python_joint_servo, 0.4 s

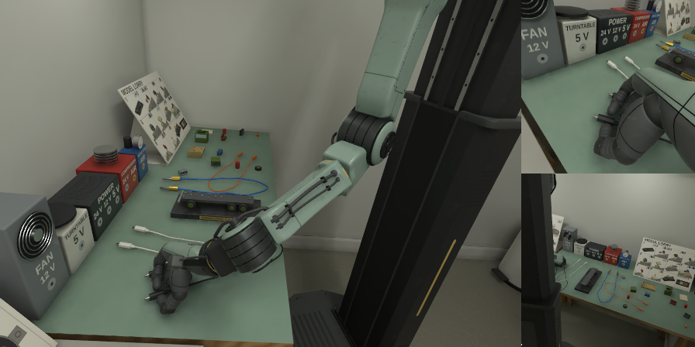R joints -29 4 73 -47 -69 130, 569 95 758, 46 10 -88, 22 -97 0, 9, tips 23 36 128, 24 75 131, 8 52 90, -13 48 80. Torso joints 755. Base. Camera 524 531 1263, -28 -85 -46, -96 27 9
arm.servo_j([-0.503, 0.068, 1.269, -0.817, -1.208, 2.269])
arm.gripper.move(0.009)
arm.move_thumb(0.023, 0.036, 0.128)
arm.move_index(0.024, 0.075, 0.131)
arm.move_middle(0.008, 0.052, 0.090)
arm.move_ring(-0.013, 0.048, 0.080)
torso.move(0.755)
base.move(0.000, 0.000, 0.000)

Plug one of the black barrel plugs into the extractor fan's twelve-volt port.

arm.servo_j([-0.502, 0.069, 1.263, -0.820, -1.206, 2.271])
arm.gripper.move(0.002)
arm.move_thumb(0.022, 0.040, 0.128)
arm.move_index(0.024, 0.067, 0.131)
arm.move_ring(-0.014, 0.048, 0.080)
